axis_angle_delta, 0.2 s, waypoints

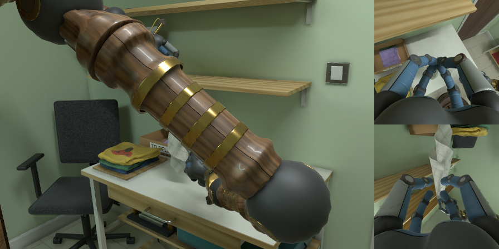R 613 -113 221, 64 76 4, -56 43 71, 35, tips 0 -28 179, 28 0 179, 0 27 179, -28 0 179. L 723 63 479, 64 -38 -67, 14 -80 58, 3, tips 0 13 176, 11 1 175, 2 -10 175, -10 3 174. Base. Camera -221 -721 617, 76 59 -28, 61 -79 -4

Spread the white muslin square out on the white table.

right gripper: 3.5; index: 0.0 0.0 0.0; middle: 0.0 0.0 0.0; ring: 0.0 0.0 0.0
left gripper: 0.0; thumb: 0.0 -1.6 -1.1; index: -2.6 0.0 -1.8; middle: -0.2 2.5 -1.8; ring: 2.4 -0.3 -1.8
base: 0.0 0.0 0.0
